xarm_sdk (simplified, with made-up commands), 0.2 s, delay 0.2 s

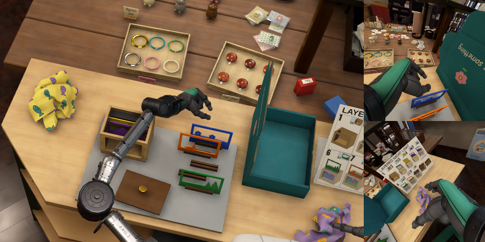R 418 -142 299, 42 63 -65, 61 -73 -31, 96, tips 15 -12 123, 21 106 124, 4 106 125, -13 107 122, -28 104 102. L 650 365 157, 19 -71 -67, -97 -25 -1, 9, tips 15 -30 125, 15 -63 125, 6 -43 74, -10 -40 66, -21 -39 60. Base. Camera -384 110 1694, 52 17 -84, 43 -90 9
right.set_servo_cartesian([418.0, -141.9, 298.6, -154.8, -43.8, 22.2])
right.set_gripper_position(850)
right.move_thumb(14.9, -12.0, 123.1)
right.move_index(21.1, 105.6, 124.2)
right.move_middle(3.9, 106.3, 125.3)
right.move_ring(-12.6, 106.7, 121.6)
right.move_little(-28.1, 104.4, 102.2)
left.set_servo_cartesian([649.8, 365.2, 156.5, -179.0, -47.6, -76.5])
left.set_gripper_position(78)
left.move_thumb(15.0, -29.5, 124.7)
left.move_index(15.1, -63.2, 125.4)
left.move_middle(6.4, -43.4, 74.0)
left.move_ring(-10.1, -40.2, 66.2)
left.move_little(-21.3, -38.8, 59.9)
base.move(0.0, 0.0, 0.0)

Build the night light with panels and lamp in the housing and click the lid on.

right.set_servo_cartesian([418.1, -142.0, 298.7, -154.8, -43.9, 22.2])
left.set_servo_cartesian([642.3, 359.1, 152.0, -179.7, -45.1, -75.0])
left.set_gripper_position(74)
left.move_thumb(15.2, -29.5, 124.7)
left.move_index(14.8, -63.4, 125.4)
left.move_middle(6.3, -43.2, 74.0)
left.move_ring(-10.1, -40.4, 65.4)
left.move_little(-21.1, -38.7, 60.0)
base.move(0.1, 0.0, 0.0)
